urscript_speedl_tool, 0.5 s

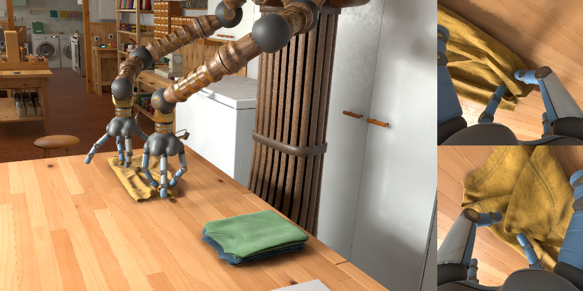R -350 554 1630, 0 100 0, 45 1 -89, 55, tips 0 -38 179, 140 0 161, 0 37 179, -140 0 161. L -168 552 1404, 0 100 0, 99 0 11, 35, tips 0 27 179, 140 0 160, 0 -28 179, -138 0 161. Base. Camera 1440, 1 28 96, 100 -3 0

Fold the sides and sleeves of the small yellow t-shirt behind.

speedl(in_tool([0.000, 0.000, 0.011, 0.00, 0.00, 0.00]), a=5) # right
rq_move(182) # right
set_thumb([0.000, 0.000, 0.000]) # right
set_index([0.000, 0.000, 0.000]) # right
set_middle([0.000, 0.000, 0.000]) # right
set_ring([0.000, 0.000, 0.000]) # right
speedl(in_tool([0.000, 0.001, 0.011, 0.00, 0.00, 0.00]), a=5) # left
rq_move(209) # left
set_thumb([0.000, 0.000, 0.000]) # left
set_index([0.000, 0.000, 0.000]) # left
set_middle([0.000, 0.000, 0.000]) # left
set_ring([0.000, 0.000, 0.000]) # left
set_base([0.000, 0.000, 0.000])
